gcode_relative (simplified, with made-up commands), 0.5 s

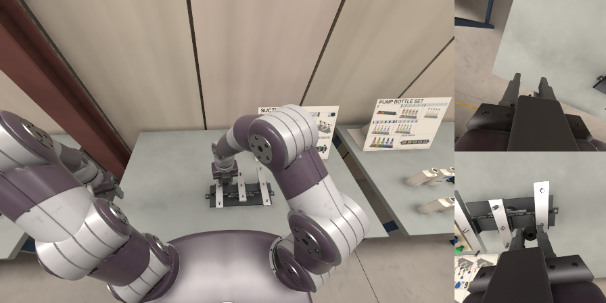R 358 -12 154, 0 -2 -100, -10 99 -2, 28. L 297 414 189, -1 0 -100, 30 -96 0, 40. Base. Camera 18 -2 783, 63 -3 -78, -5 -100 0

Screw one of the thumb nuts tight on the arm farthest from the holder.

T1 G91 G1 X4.7 Y22.5 Z-9.5 A-0.2 B0.1 C4.8 S18.3
T2 G91 G1 X0.1 Y0.0 Z0.0
